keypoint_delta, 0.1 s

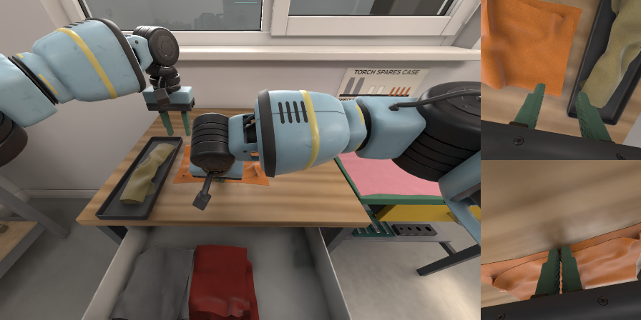R -56 343 306, -6 90 44, -100 -8 1, 5. L -182 265 423, -1 100 -1, -100 -1 1, 42. Base. Head 0 42. Camera 1146, 0 67 74, 100 0 0

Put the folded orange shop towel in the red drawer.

R501502492494496507503496507 L522506506500499500500499500
